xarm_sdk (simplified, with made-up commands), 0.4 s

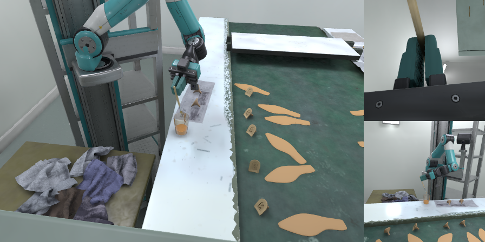R 584 76 218, 56 -73 -39, 79 61 0, 7. Camera 1221 -265 637, -69 39 -61, 49 87 1
arm.set_servo_cartesian([584.4, 76.2, 218.4, -179.9, 66.8, 127.7])
arm.set_gripper_position(60)

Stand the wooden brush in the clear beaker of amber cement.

arm.set_servo_cartesian([580.8, 81.5, 154.4, -179.7, 66.7, 127.9])
arm.set_gripper_position(63)
